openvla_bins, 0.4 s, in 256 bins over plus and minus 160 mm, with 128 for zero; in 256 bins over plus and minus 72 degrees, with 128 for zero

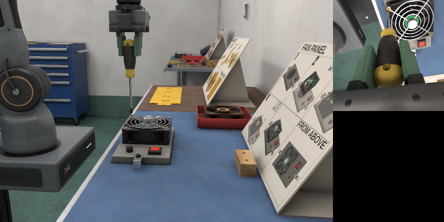R -98 -160 822, -1 97 24, 99 4 -15, 31. Base. Camera 288, 1 -97 -25

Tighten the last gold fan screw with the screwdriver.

128 128 127 129 119 126 59 128 128 128
